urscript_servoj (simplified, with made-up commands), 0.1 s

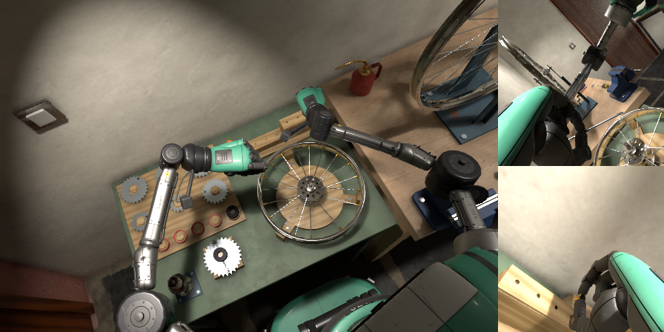R joints 70 31 -71 77 19 -68 53, 683 -191 166, 25 -27 -93, 96 -6 28, 0, tips 17 35 106, 19 55 108, 6 44 65, -10 42 57, -22 41 52. L joints 101 40 -97 73 -18 76 90, 487 57 331, -9 -49 -87, 35 80 -49, 0, tips 17 -39 106, 19 -51 108, 7 -45 65, -10 -43 57, -22 -42 52. Torso joints 331. Base. Camera 137 135 1181, 40 -7 -91, -41 -91 -11
right: servoj([1.2238, 0.5415, -1.2439, 1.3481, 0.3371, -1.1819, 0.9262])
right: rq_move(255)
right: set_thumb([0.017, 0.035, 0.106])
right: set_index([0.019, 0.055, 0.108])
right: set_middle([0.006, 0.044, 0.065])
right: set_ring([-0.010, 0.042, 0.057])
right: set_little([-0.022, 0.041, 0.052])
left: servoj([1.7610, 0.6933, -1.6908, 1.2770, -0.3086, 1.3324, 1.5786])
left: rq_move(255)
left: set_thumb([0.017, -0.039, 0.106])
left: set_index([0.019, -0.051, 0.108])
left: set_middle([0.007, -0.045, 0.065])
left: set_ring([-0.010, -0.043, 0.057])
left: set_little([-0.022, -0.042, 0.052])
set_torso([0.331])
set_base([0.000, 0.000, 0.0000])

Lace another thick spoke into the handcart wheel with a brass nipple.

right: servoj([1.2158, 0.6195, -1.3189, 1.5242, 0.1730, -1.1360, 0.8791])
right: set_thumb([0.018, 0.039, 0.105])
right: set_index([0.020, 0.052, 0.106])
right: set_ring([-0.011, 0.042, 0.057])
right: set_little([-0.021, 0.040, 0.052])
left: servoj([1.8126, 0.6525, -1.7976, 1.2421, -0.4142, 1.2694, 1.7692])
left: set_thumb([0.018, -0.041, 0.104])
left: set_index([0.019, -0.049, 0.106])
left: set_little([-0.021, -0.041, 0.052])
set_base([0.000, 0.000, 0.0001])
